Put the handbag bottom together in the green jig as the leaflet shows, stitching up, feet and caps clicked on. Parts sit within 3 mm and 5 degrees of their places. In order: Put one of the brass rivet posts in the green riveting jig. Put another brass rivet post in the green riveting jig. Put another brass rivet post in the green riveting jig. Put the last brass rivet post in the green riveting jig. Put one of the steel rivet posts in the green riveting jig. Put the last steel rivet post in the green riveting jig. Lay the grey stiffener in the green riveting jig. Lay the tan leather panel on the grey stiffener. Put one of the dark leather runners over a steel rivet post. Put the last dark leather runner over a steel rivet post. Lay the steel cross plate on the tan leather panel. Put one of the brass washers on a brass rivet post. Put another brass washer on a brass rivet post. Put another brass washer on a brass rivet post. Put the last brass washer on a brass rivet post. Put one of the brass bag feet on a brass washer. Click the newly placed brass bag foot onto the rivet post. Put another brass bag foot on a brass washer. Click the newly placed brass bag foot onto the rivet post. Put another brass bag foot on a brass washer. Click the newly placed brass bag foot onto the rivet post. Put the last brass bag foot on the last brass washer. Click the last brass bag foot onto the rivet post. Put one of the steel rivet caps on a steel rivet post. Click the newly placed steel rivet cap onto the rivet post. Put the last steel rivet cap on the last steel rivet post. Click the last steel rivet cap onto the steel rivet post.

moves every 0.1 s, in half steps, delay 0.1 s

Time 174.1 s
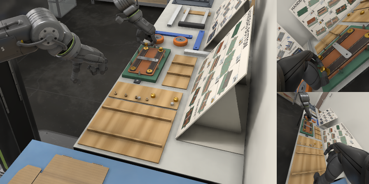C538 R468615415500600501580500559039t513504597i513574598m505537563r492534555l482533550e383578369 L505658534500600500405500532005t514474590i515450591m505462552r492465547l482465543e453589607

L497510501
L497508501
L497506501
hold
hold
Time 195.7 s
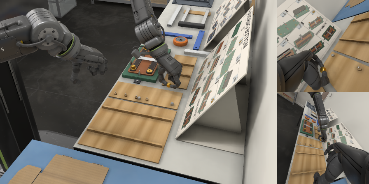C538 R468615415500600501580499559039t513504597i513574598m505537563r492534555l482533550e383577368 L522657465501600500419501558005t515474590i515450592m505463553r492466549l482466544e486586548

L459500576501478503500m500499499r499499499
L459500576502478501500
L459500576502478501500
L459500576502478501500
L460500574499478502500e486494556
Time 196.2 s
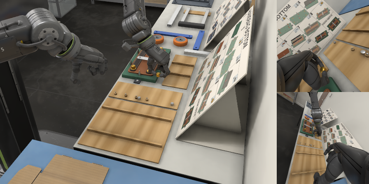C538 R468615415500600501580499559039t513504597i513574598m505537563r492534555l482533550e383577368 L514657481501600500410501544005t515474590i515450592m505462552r491465548l482466543e484586562

L464500567499478502500e486498547
L469500556502478501500
L478500536
L490498518502492501500
L496500507t500495498i501505497r500499499l500499499
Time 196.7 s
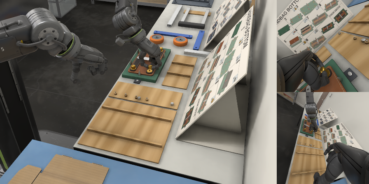C538 R468615415500600501580499559039t513504597i513574598m505537563r492534555l482533550e383577368 L508657491500600500405500532005t515474590i515450592m505462552r491465548l482466543e481585569

Lt500497499i500503499m500500501r500499500l500499500
Lt500498499m500501502r500500501l500500501
Lm500501503r500500502l501501502
L497500501m500501503
L497506501r500500502
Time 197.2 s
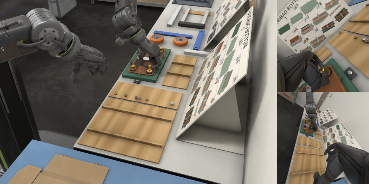C538 R468615415500600501580499559039t513504597i513574598m505537563r492534555l482533550e383577368 L508657491500600500405500532005t515474590i515450592m505463555r491465549l482466544e481586570

L496510500
L497510501
L497508501
L499508502
hold
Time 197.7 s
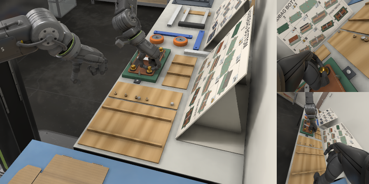C538 R468615415500600501580499559039t513504597i513574598m505537563r492534555l482533550e383577369 L508659491500600500405500532005t515474590i515450592m505463556r492465550l482466545e482587569

hold
L497500501
hold
hold
hold
